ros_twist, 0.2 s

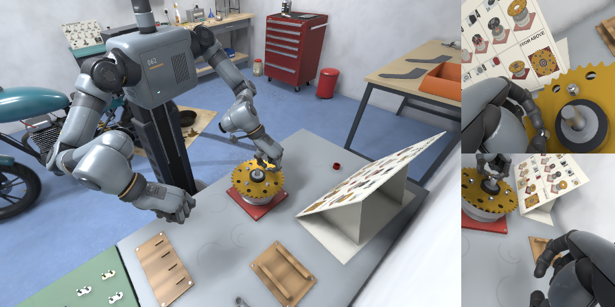R 521 -351 191, 0 0 -100, 77 64 0, 7, tips 17 30 108, 25 63 109, 6 44 74, -13 40 67. L 580 10 102, 0 0 -100, -99 -17 0, 1, tips 17 -32 108, 25 -56 109, 6 -44 71, -13 -41 63. Base. Camera 851 -485 668, -51 56 -66, 77 63 -6

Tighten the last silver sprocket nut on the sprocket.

right_twist: {linear: {x: 0.000, y: 0.000, z: 0.000}, angular: {x: 0.00, y: 0.00, z: 0.00}}
right_gripper: {position: 0.007}
right_thumb: {thumb_x: 0.000, thumb_y: 0.000, thumb_z: 0.000}
right_index: {index_x: 0.000, index_y: 0.000, index_z: 0.000}
right_middle: {middle_x: 0.000, middle_y: 0.000, middle_z: 0.000}
right_ring: {ring_x: 0.000, ring_y: 0.000, ring_z: 0.000}
left_twist: {linear: {x: 0.000, y: 0.000, z: 0.000}, angular: {x: 0.00, y: 0.00, z: -0.07}}
left_gripper: {position: 0.000}
left_thumb: {thumb_x: 0.000, thumb_y: -0.005, thumb_z: 0.000}
left_index: {index_x: 0.000, index_y: 0.005, index_z: -0.005}
left_middle: {middle_x: 0.000, middle_y: 0.000, middle_z: -0.008}
left_ring: {ring_x: 0.000, ring_y: 0.000, ring_z: 0.000}
cmd_vel: {linear: {x: 0.000, y: 0.000}, angular: {z: 0.00}}
